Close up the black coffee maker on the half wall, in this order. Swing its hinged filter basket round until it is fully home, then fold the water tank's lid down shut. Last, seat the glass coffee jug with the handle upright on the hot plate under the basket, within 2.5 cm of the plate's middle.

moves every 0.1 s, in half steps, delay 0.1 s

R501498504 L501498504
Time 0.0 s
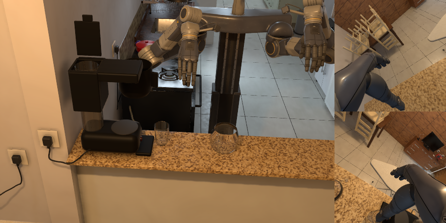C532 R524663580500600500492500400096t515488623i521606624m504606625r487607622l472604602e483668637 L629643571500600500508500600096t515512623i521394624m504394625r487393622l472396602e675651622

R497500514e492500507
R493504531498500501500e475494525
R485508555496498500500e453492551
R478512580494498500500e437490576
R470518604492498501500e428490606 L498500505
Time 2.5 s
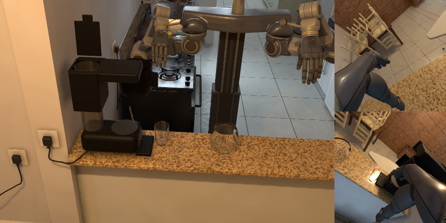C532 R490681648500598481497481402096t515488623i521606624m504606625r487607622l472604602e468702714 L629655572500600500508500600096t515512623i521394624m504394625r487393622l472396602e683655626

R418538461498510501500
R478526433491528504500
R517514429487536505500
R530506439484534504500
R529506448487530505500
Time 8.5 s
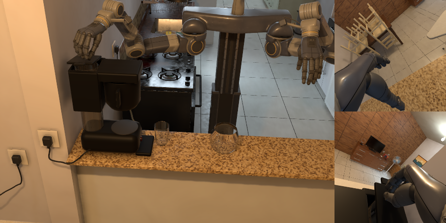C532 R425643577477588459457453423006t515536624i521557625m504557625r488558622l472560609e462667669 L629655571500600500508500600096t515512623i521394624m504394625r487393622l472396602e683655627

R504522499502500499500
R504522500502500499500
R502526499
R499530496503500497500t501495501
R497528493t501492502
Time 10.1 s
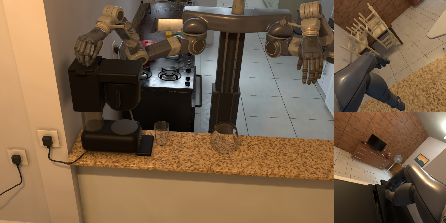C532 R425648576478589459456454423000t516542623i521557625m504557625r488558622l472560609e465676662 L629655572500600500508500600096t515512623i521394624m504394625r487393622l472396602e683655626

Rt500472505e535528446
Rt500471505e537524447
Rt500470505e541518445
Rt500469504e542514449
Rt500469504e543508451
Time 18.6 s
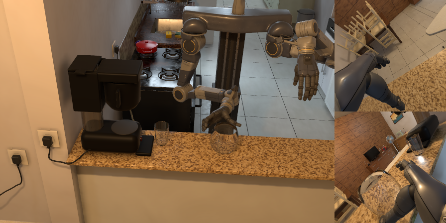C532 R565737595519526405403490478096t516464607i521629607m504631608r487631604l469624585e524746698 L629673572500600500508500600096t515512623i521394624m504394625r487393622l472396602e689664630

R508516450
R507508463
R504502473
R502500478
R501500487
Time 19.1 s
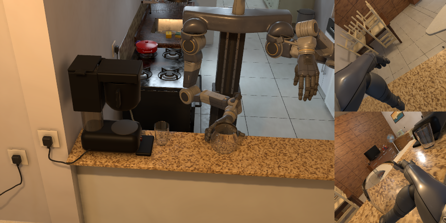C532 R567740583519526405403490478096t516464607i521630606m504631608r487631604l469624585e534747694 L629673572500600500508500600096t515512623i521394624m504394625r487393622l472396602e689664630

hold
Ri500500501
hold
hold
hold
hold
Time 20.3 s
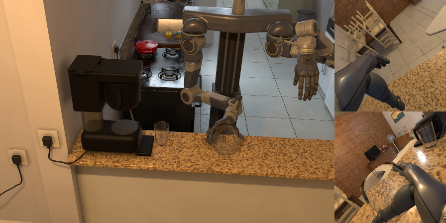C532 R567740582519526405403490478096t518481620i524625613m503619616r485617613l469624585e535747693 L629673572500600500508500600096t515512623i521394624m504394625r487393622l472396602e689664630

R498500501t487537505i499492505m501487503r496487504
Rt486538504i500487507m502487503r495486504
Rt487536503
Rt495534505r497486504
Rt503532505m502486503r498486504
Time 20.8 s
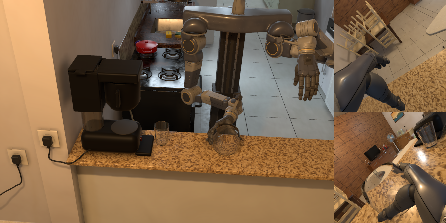C532 R568740582519525405403491478096t511490622i522624614m501619617r480617614l469624585e535747693 L629673572500600500508500600096t515512623i521394624m504394625r487393622l472396602e689664630

Rt505531505
R496502501t506531505
R497488503r498486504
R497470503
R490446506500502500500
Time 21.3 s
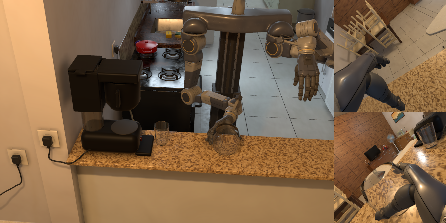C532 R567739582519526405403490478096t519490623i522624614m501618618r480615614l468624585e535747693 L629673571500600500508500600096t515512623i521394624m504394625r487393622l472396602e689664630

R477428511499506503500
R457416517499512503500
R440412521501518504500 L498498505
R428414524501520504500
R422422526500522504500
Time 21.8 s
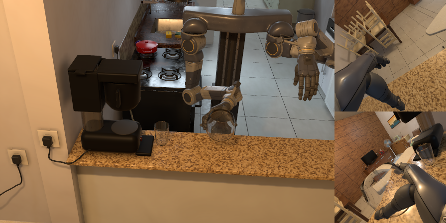C532 R558720585510527404402488486096t519490623i522624614m501618618r480615614l468624585e538747692 L629673572500600500508500600096t515512623i521394624m504394625r487393622l472396602e689664630

R410446529500526504500
R399468533499530503500
R394486535498532501500
R394496535498532501500
R393498533500532500500
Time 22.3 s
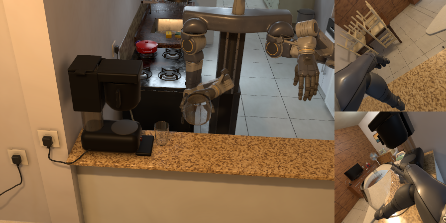C532 R529708593482528406402485514096t519490623i522624614m501618618r480615614l468624585e536747693 L629673572500600500508500600096t515512623i521394624m504394625r487393622l472396602e689664630

R393498533500530500500
R395502533498528501500
R397506534498524501500
R407510532500514500500
R423514528
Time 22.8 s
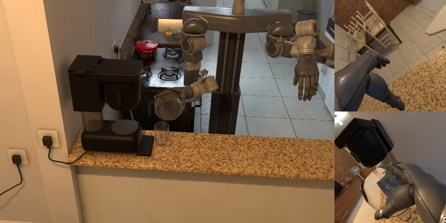C532 R500709602460527413409485538096t519490623i522624614m501618618r480615614l468624585e532747698 L629673572500600500508500600096t515512623i521394624m504394625r487393622l472396602e689664630

R444512522500502500500
R463508515e481498518
R482504509e488498507
R497500503
hold
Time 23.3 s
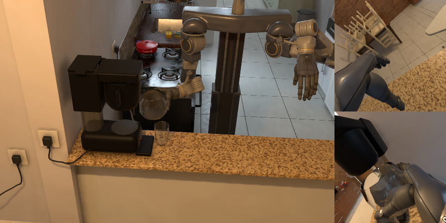C532 R488711606459528413409485538096t519490623i522624614m501618618r480615614l468624585e527746704 L629673572500600500508500600096t515512623i521394624m504394625r487393622l472396602e689664630

hold
hold
hold
R486506497496500501500
R470510488493500503500
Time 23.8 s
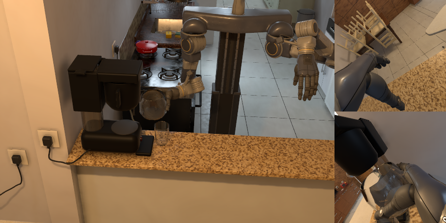C532 R487712605459527413409485539096t519490623i522624614m501618618r480615614l468624585e527746704 L629673572500600500508500600096t515512623i521394624m504394625r487393622l472396602e689664630

R457508478
R452502470
R448500465498500501500
R449498462
R449498464
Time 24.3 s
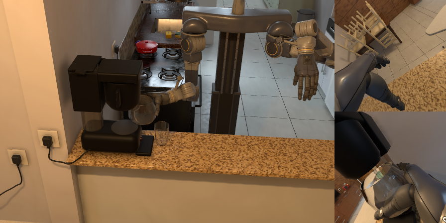C532 R475713597458524412409485539096t519490623i522624614m501618618r480615614l468624585e534747698 L629673572500600500508500600096t515512623i521394624m504394625r487393622l472396602e689664630

R448496465
R448496467
R453498469
R465498477
R480498486
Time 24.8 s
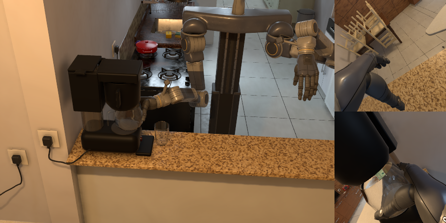C532 R461713586458524412409486539096t519490623i522624614m501618618r480615614l468624585e544745678 L629673571500600500508500600096t515512623i521394624m504394625r487393622l472396602e689664630

R491504495
R496510500
hold
hold
hold
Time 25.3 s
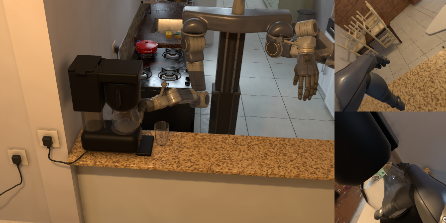C532 R460715585458524412409485539096t520490623i522624614m501618618r480615614l468624585e544745677 L629673572500600500508500600096t515512623i521394624m504394625r487393622l472396602e689664630

Rt500523504i501492504m502490502r499491503
Rt500507502i500497502m501497501r500497501l500500499
Rt499499499i500501499m500501499r500501499
R500498506t497498499i500502498m500502498r499502498l499502497
R507498519t500497498i500503497m500504497r499504497l500502498
R515498533t499496498i500504497m500505497r499504497
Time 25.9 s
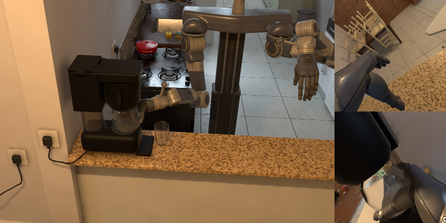C532 R460715586458524412409485539096t520488622i522625612m501619616r481617613l468623586e544745678 L629673572500600500508500600096t515512623i521394624m504394625r487393622l472396602e689664630

R524498555t498490495i500501499m501504498r502506497l501502498
R534494570t496488494i499498500m502502498r505503499
R550486566t496489494i499497501m502501499r505502500l502499501
R567480555t497492496i499498501r504502500l502498503
R574478540t498494497l501497503
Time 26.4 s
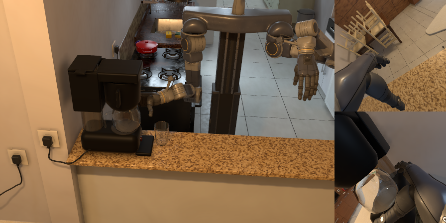C532 R470713601458524412409485539096t516474615i521625611m503624613r485623610l470623586e532747701 L629672572500600500508500600096t515512623i521394624m504394625r487393622l472396602e689664630

R573476527i500499501m501500500
R559480518r501501500
R541486512
R520490507l500500501
R506496504
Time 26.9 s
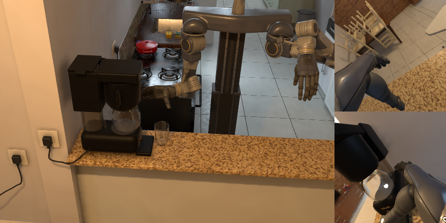C532 R486708606458524412409485539096t515469612i521624612m504624613r487625610l470620588e528746704 L629673571500600500508500600096t515512623i521394624m504394625r487393622l472396602e689664630

hold
hold
hold
hold
hold
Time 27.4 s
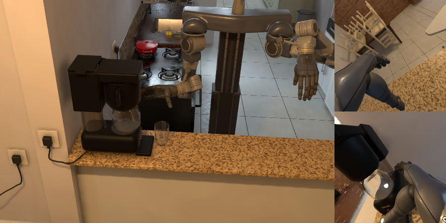C532 R486708607458524412409485539096t515469612i521624612m504624613r487625610l470620589e528746704 L629673572500600500508500600096t515512623i521394624m504394625r487393622l472396602e689664630

hold
hold
hold
hold
hold
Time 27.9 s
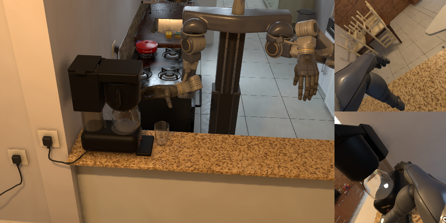C532 R486708607458524412409485539096t515469612i521624612m504624613r487625610l470620589e528746704 L629673572500600500508500600096t515512623i521394624m504394625r487393622l472396602e689664630

done
